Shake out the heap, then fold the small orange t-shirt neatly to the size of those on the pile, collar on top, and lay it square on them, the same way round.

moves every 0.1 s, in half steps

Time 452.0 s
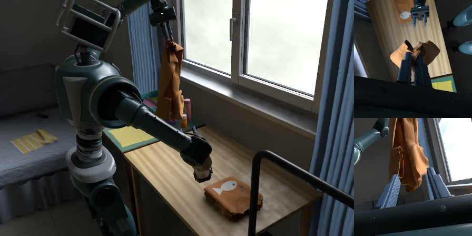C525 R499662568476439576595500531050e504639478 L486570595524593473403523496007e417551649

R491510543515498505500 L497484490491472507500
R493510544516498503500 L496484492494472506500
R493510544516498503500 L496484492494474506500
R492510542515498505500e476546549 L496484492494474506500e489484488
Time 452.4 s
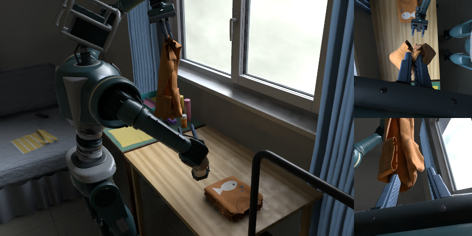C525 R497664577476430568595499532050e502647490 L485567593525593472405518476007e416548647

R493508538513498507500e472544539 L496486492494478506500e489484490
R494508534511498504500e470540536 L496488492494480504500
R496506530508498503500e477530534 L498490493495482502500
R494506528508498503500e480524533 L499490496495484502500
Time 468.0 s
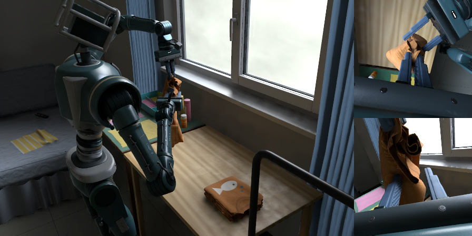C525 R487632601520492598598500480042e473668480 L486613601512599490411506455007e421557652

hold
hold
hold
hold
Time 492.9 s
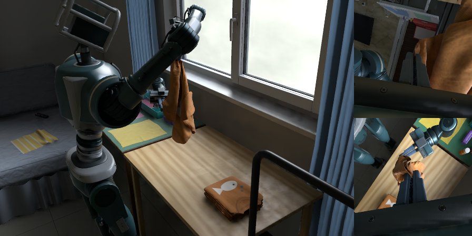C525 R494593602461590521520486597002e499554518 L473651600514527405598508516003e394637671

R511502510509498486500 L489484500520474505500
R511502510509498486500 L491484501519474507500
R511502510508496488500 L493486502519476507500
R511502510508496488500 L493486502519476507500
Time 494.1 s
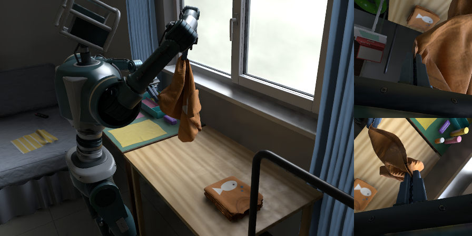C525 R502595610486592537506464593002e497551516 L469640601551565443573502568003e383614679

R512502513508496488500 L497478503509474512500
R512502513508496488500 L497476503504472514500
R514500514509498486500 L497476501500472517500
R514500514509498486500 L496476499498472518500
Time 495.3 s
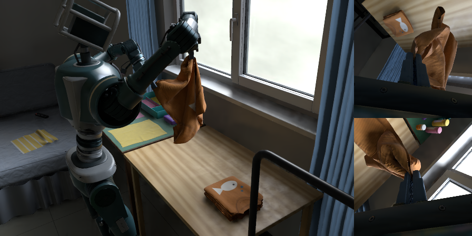C525 R510596618504586552484449585002e498552515 L467623600549583473518520596003e402599677

R512504515502486494500 L498468495498474518500e534456487
R512504515502484494500 L498466495496472518500
R512502515502484494500e506510513 L498468495497472516500
R512504515501484496500 L500466494498472516500
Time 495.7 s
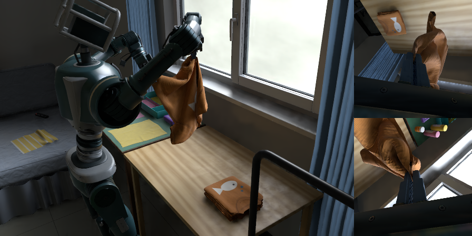C525 R512597621501585553473449582002e500555518 L466616599544588481496523597003e409590674

R512506515502484494500 L500466494498474518500
R512506515502486494500 L498466493498474518500
R512504515502486494500 L498468493497474516500
R510504514501486496500 L498468493497476514500
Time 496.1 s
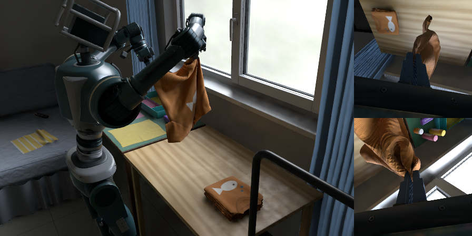C525 R515598624498584554462450578002e501558521 L466609598536592486475524594003e415582670

R511504512501488496500 L500470494498478512500
R509504512501490496500 L500474494498480512500
R509504512501490496500 L499476496498482512500
R507502509501492496500 L499478496499486510500
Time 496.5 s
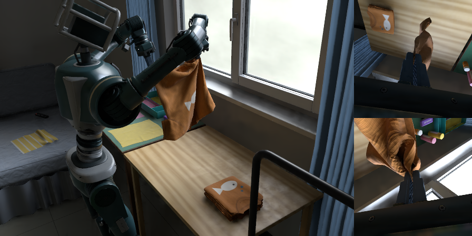C525 R517599627496584554455450574002e502561524 L466603597529595489460522589003e418576666

R506504508501492498500 L499480496499486508500
R506502506501494498500 L501484496500488506500
R504502506501494498500 L501488496500492506500
hold
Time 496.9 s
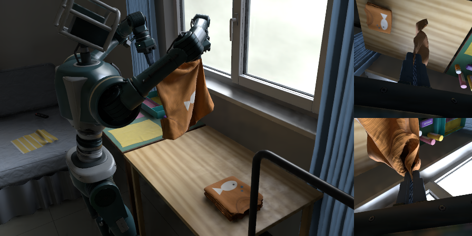C525 R518600628495584554451450572002e503563526 L466600596525596491453520586003e420573664

L500498500500498500500
hold
hold
hold
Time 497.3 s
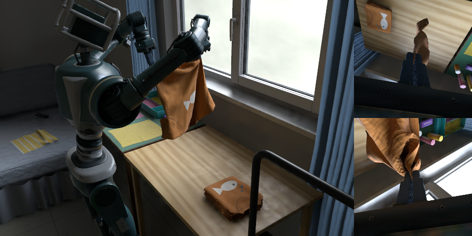C525 R518600628495584554451450572002e503563526 L466600596526596491452521585003e420573663

hold
hold
hold
hold
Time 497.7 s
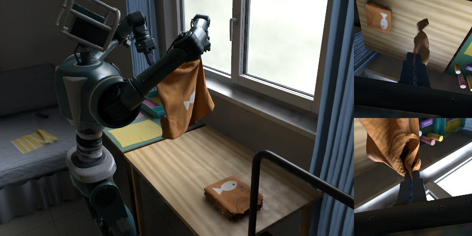C525 R518600628495584554451450572002e503563526 L466600596526596491452521585003e420573663

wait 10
R502500501 L498500499
L496500499
R502500501 L494498498
R503500503 L495498496
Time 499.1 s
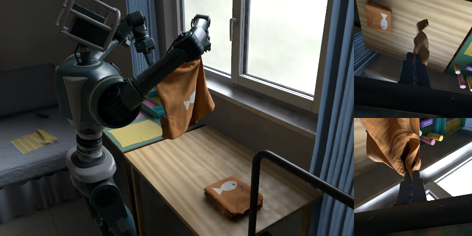C525 R518600628495584554451450572002e503563526 L465600596526596491452521585003e420573663

R503500503 L493500495
R505500504 L493502495
R506498502 L491500495
R506498502 L491500495
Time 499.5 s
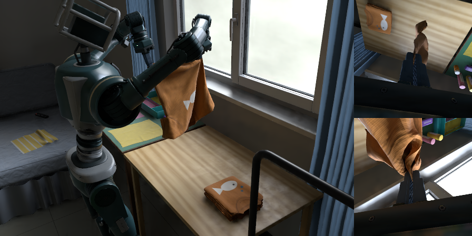C525 R519600629495584554451450572002e503563527 L464600594526596491452521585003e420572663

R506500502 L491500495
R506500502 L493500495
R506500502 L493498495
R505500504 L491498495
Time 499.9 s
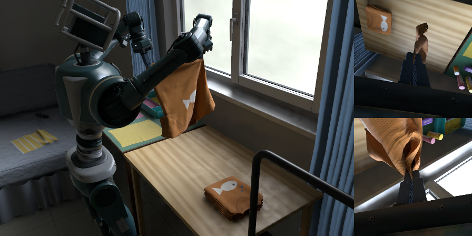C525 R520600630495584554451450572002e503564528 L462600594526596491452521585003e420572663

R505500504 L491500495
R505500504 L491500495
R506500502 L493500495
R506500502 L493500495
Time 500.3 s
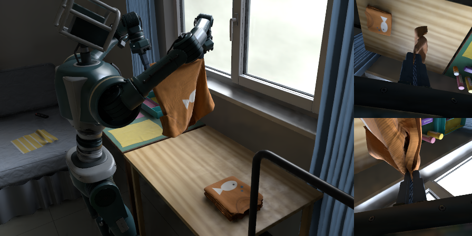C525 R521600630495584554451450572002e503564529 L460600593526596491452521585003e420571663

R505500504 L491500495
R505500504 L491500495
R505500504 L491500497
R506500502 L491500495
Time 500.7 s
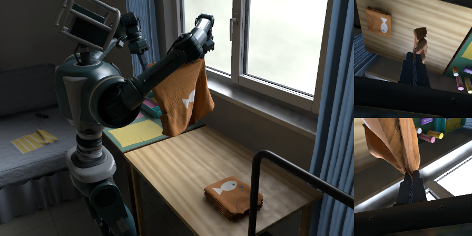C525 R522600631494584554451450572002e503565530 L459600592526596491452521586003e419571663

R506500502 L493500495
L495500496
R504500501 L494500498499500502500
L494500498
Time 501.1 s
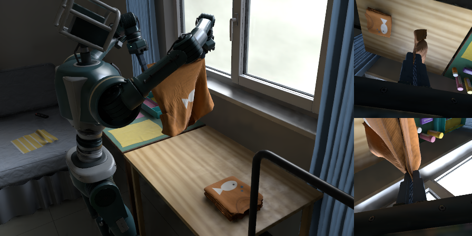C525 R523600631494584554451450572002e503565531 L458600591525596491452521585003e419570663

R500500500 L500500500500500500500
hold
hold
hold
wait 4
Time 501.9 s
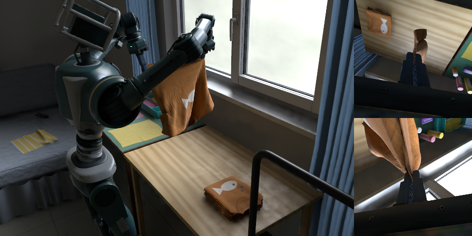C525 R523600631495584554451450572002e503565531 L458600591526596491452521586003e419570663

R476586538 L485586541
R462646559 L477646566
R494558506 L505550510
R548394419e505456432 L551394422
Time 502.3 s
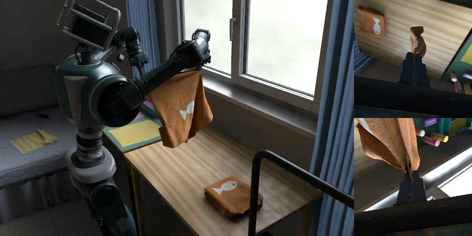C525 R521612636495584554451451572002e505572533 L458612597526596490452522585003e415581669

R538400422 L535408423
R480548521 L477554522502500501500
R448628594 L450622595
R489518532 L492512529e488502509
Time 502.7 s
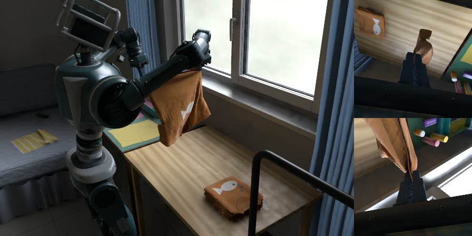C525 R518618639494585553451451572002e505572533 L456618600525596490452522585003e415582669

R548376417 L546380417
R534422427 L527432429
R473582541e497528545 L468582542
R446616606 L449604603
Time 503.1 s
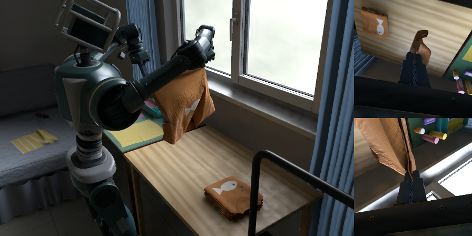C525 R520615634494584554451450571002e505569530 L457616596525596492452520586003e419577666

R485472535 L489466530
R529366442 L526372444
R532392428 L525400430
R509470480 L507470479
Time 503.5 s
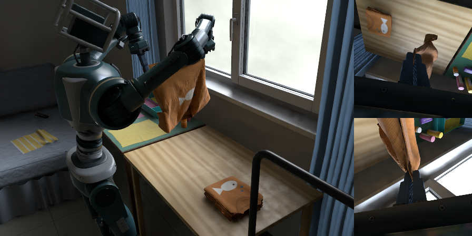C525 R523599628495583555451449571002e503566530 L459600590525596492452520586003e420572663

R496504518
L499498508
hold
L501498490
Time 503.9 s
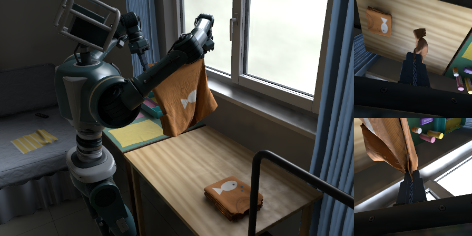C525 R522600630495584555451450572002e503565530 L459600591525596491452521585003e420572663

hold
hold
hold
hold
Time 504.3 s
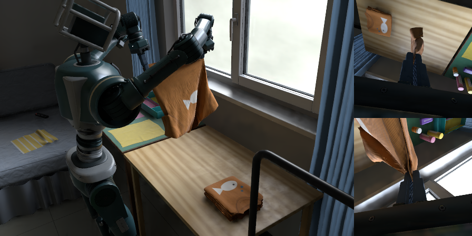C525 R522600631495584554451450572002e503565530 L459600592525596491452521585003e420572663

L501498498
R502500501
L500500500
R501500498 L501500498
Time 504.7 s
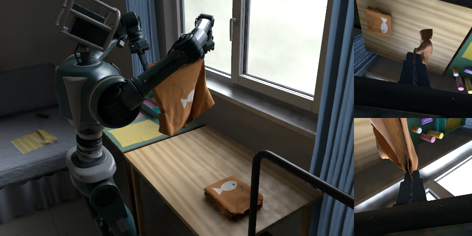C525 R522600631495584554451450572002e503566530 L459600592525596491452521585003e420571663

hold
hold
hold
hold
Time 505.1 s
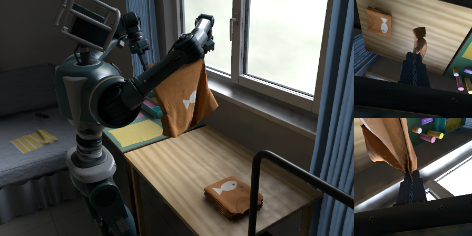C525 R522600630495584554451450572002e503566530 L459600592525596491452521585003e420571663

hold
hold
hold
hold
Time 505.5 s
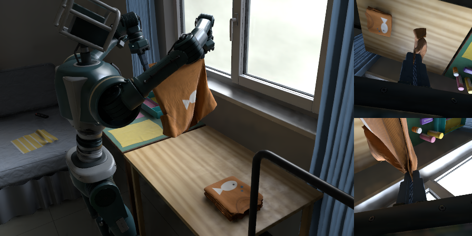C525 R522600630495584554451450572002e503566530 L459600592525596491452521585003e420571663

hold
hold
hold
hold
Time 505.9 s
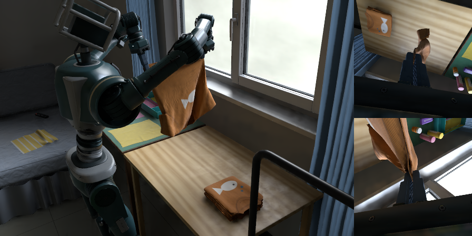C525 R522600630495584554451450572002e503566530 L459600592525596491452521585003e420571663

hold
hold
hold
hold
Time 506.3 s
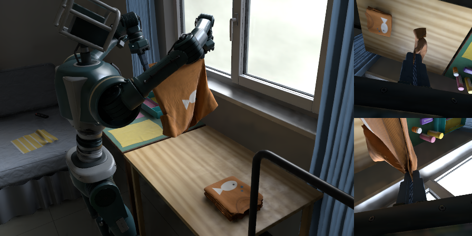C525 R522600630495584554451450572002e503566530 L459600592525596491452521585003e420571663

hold
hold
hold
hold
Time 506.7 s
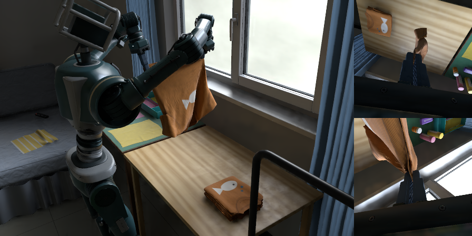C525 R522600630495584554451450572002e503566530 L459600592525596491452521585003e420571663

hold
hold
hold
hold
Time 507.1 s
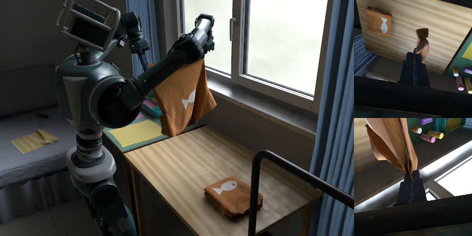C525 R522600630495584554451450572002e503566530 L459600592525596491452521585003e420571663

hold
hold
hold
hold
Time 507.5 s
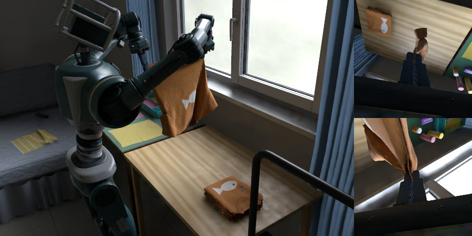C525 R522600630495584554451450572002e503566530 L459600592525596491452521585003e420571663

hold
hold
hold
hold
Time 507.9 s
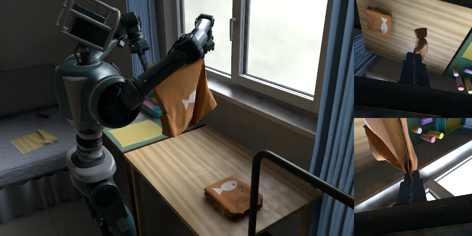C525 R522600630495584554451450572002e503566530 L459600592525596491452521585003e420571663

hold
hold
hold
hold
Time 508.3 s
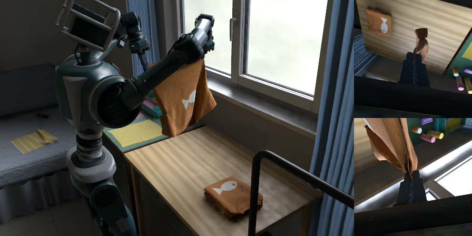C525 R522600630495584554451450572002e503566530 L459600592525596491452521585003e420571663

hold
hold
hold
hold
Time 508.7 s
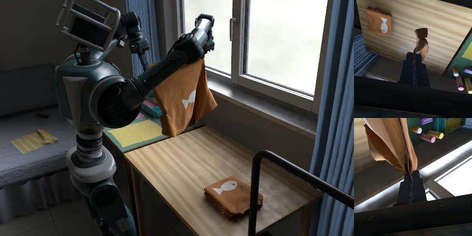C525 R522600630495584554451450572002e503566530 L459600592525596491452521585003e420571663

hold
hold
hold
hold
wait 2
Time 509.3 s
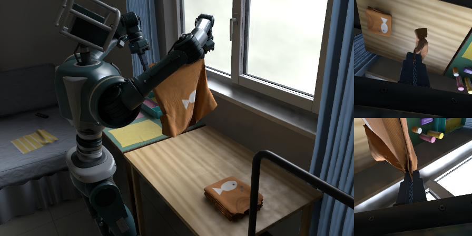C525 R522600630495584554451450572002e503566530 L459600592525596491452521585003e420571663

hold
hold
hold
hold
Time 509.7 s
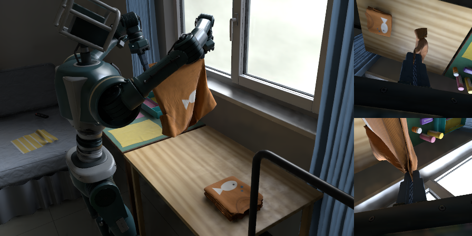C525 R522600630495584554451450572002e503566530 L459600592525596491452521585003e420571663

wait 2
L500502500
R500508500e497504501 L500510500e497506501
R500524500e497520501 L500524500e496522499
R500540500e497538501 L500538500e498538499
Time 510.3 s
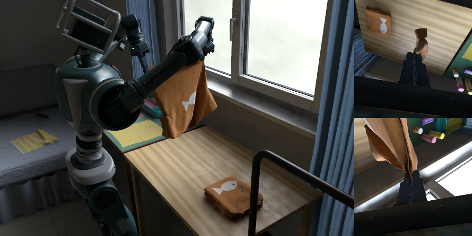C525 R522603630495584554451450572002e503567530 L459603592525596491452521585003e420573663

R500552500e500548500 L500550500e500548500
R500558500e503552499 L500560500e501552503
R500554500e503550499 L500556500e501550503
R500546500e502546501 L500548500e502546501
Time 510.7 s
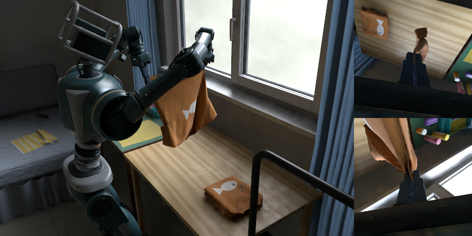C525 R522615630495584554451450572002e503578529 L460615592525596491452521585003e420584663

R500542500e499542502 L500540500e500542500
R500540500e499544502 L498540499e500542500
R500538500e499544502 L500538500e501542498
R500532500e497540503 L500530500e499538497
